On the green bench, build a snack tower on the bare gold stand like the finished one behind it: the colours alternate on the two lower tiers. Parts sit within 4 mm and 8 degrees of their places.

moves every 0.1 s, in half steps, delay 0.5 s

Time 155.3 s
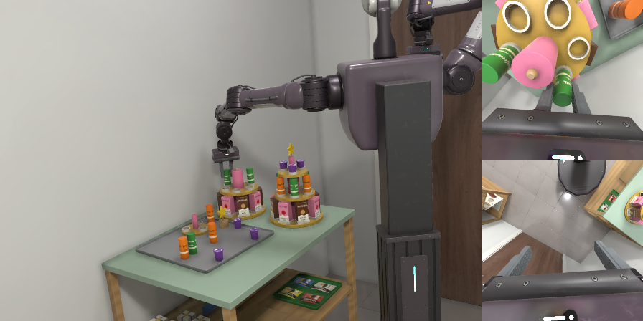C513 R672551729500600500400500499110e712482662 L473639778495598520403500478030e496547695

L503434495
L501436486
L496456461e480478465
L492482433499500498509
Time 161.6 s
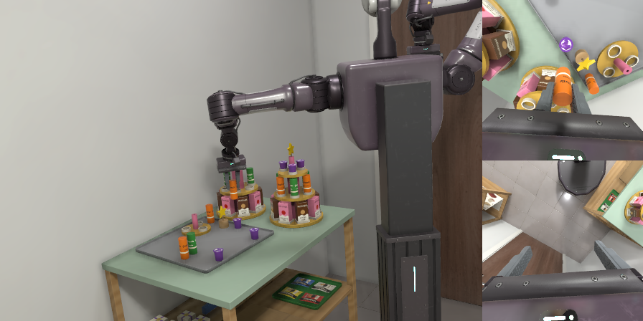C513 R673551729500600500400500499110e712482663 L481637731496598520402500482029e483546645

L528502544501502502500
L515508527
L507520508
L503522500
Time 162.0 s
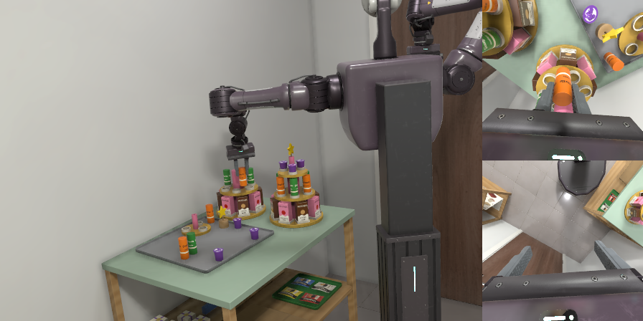C513 R673551729500600500400500499110e712482662 L492630750498598521401501485029e483544662

L502514496
hold
hold
hold
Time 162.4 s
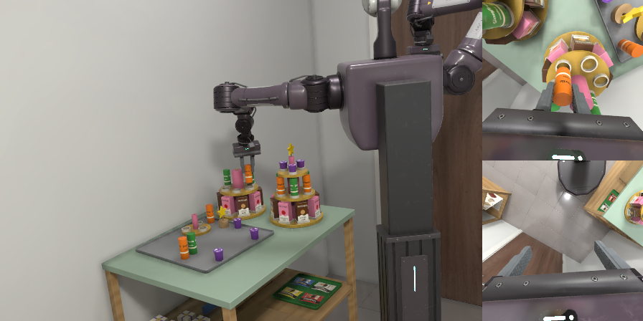C513 R673551729500600500400500499110e712482662 L497633759497598521401500486029e486542675

L503500497
L502502499
L500504497
L502508496
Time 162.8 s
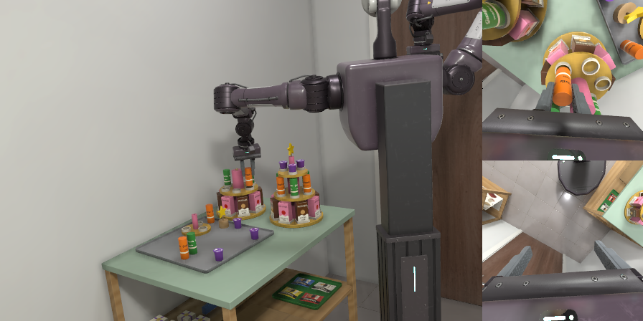C513 R672550729500600500400500499110e712482662 L497635759497598521401500486029e486543675

L502508496
L502508499
L502508499
L502508499
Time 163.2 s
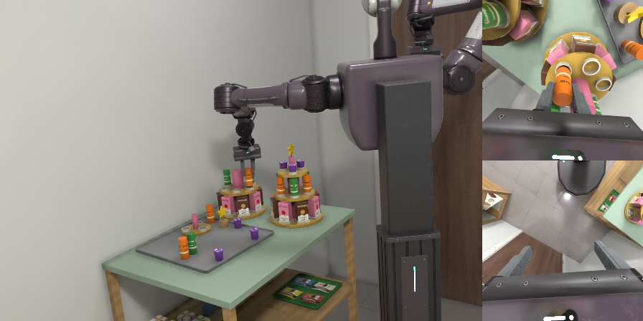C513 R673550729500600500400500499110e712482662 L497635759497598521401500486029e486543676

L503506497
L503502497
hold
hold
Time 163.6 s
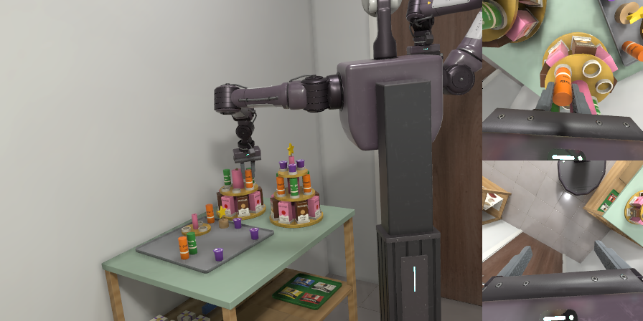C513 R673551729500600500400500499110e712482662 L497638759497598521401500486029e486544676

hold
L503498497500500500510
hold
hold
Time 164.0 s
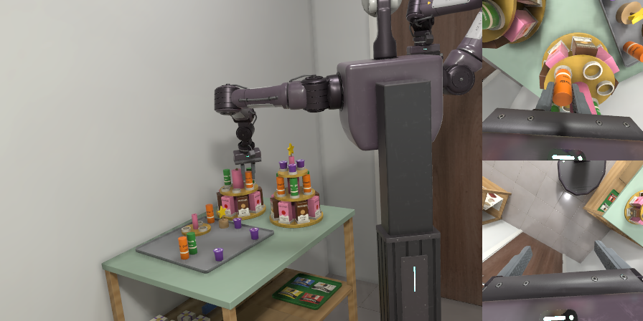C513 R672550729500600500400500499110e712482662 L497639759497598521401500486029e486544676

hold
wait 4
L502474499
L500450497
L499440496
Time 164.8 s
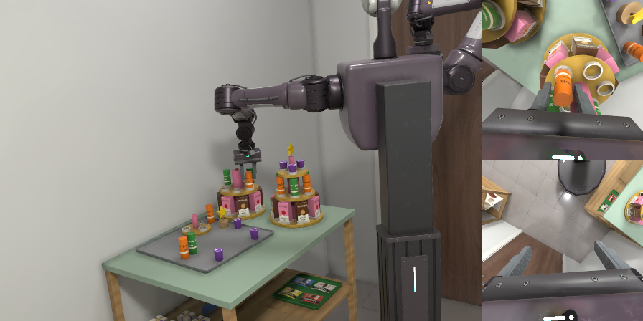C513 R672551729500600500400500499110e712482662 L497639759497598521401500486039e487544676

L492442494500502500500
L470462487500504500500
L445486476500506500509
L427512468500508500500
L415534463500510500500
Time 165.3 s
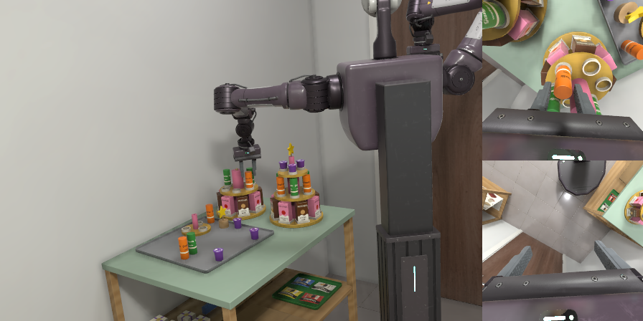C513 R672551729500600500400500499110e712482662 L497634759497598521401500486039e486543675

L415550463498510501500
L420558463498508501500
L426562466501508502500
L427564468501508502500
